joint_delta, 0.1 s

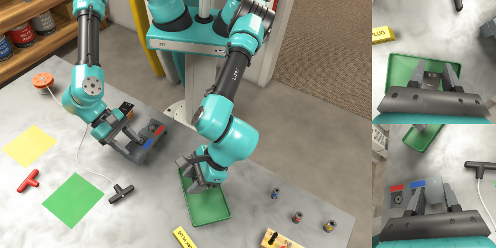R joints -3 58 62 35 49 -86, 804 -99 53, 23 71 -66, 93 -37 -8, 41. L joints -7 71 35 10 60 -65, 885 102 47, 23 -49 -84, -91 -42 0, 39. Camera 1279 156 765, -63 -12 -77, -18 98 0

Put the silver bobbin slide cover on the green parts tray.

R500500500500501501490 L504510495502498496490
